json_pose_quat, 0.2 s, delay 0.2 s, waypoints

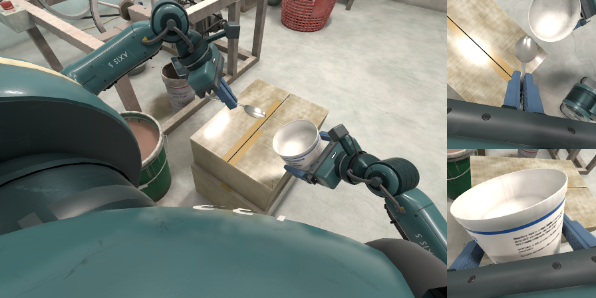R 478 93 504, 29 75 -59, 93 -8 36, 103. L 417 279 613, 29 -46 -84, -85 -53 0, 6. Camera 88 46 962, 47 37 -80, 62 -79 0
{"right": {"position": [0.478, 0.093, 0.504], "rotation": [0.162, -0.600, -0.660, -0.422], "gripper": 0.103}, "left": {"position": [0.417, 0.279, 0.613], "rotation": [0.137, 0.839, -0.463, 0.251], "gripper": 0.006}}

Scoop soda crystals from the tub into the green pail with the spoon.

{"right": {"position": [0.478, 0.090, 0.506], "rotation": [0.139, -0.597, -0.674, -0.412], "gripper": 0.098}, "left": {"position": [0.410, 0.242, 0.629], "rotation": [0.125, 0.841, -0.480, 0.214], "gripper": 0.000}}
